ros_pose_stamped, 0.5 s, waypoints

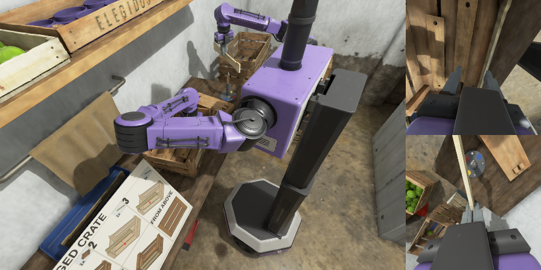R 507 -349 1082, -1 0 -100, 53 85 0, 6. L 368 147 942, 0 -1 -100, -95 -31 0, 54. Base. Camera -93 597 1628, 45 -50 -74, -80 -59 -10
right_pose: {position: {x: 0.5072, y: -0.3486, z: 1.0819}, orientation: {x: -0.276, y: -0.961, z: -0.001, w: 0.003}}
right_gripper: {position: 0.0060}
left_pose: {position: {x: 0.3680, y: 0.1470, z: 0.9419}, orientation: {x: 0.810, y: -0.587, z: 0.002, w: 0.003}}
left_gripper: {position: 0.0541}
base: {forward: 0.0000, left: 0.0000, turn_left: 0.000}

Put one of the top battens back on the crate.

right_pose: {position: {x: 0.5072, y: -0.3485, z: 1.0819}, orientation: {x: -0.275, y: -0.961, z: 0.000, w: 0.003}}
right_gripper: {position: 0.0002}
left_pose: {position: {x: 0.4598, y: 0.2367, z: 0.9468}, orientation: {x: 0.807, y: -0.590, z: 0.002, w: 0.000}}
left_gripper: {position: 0.0640}
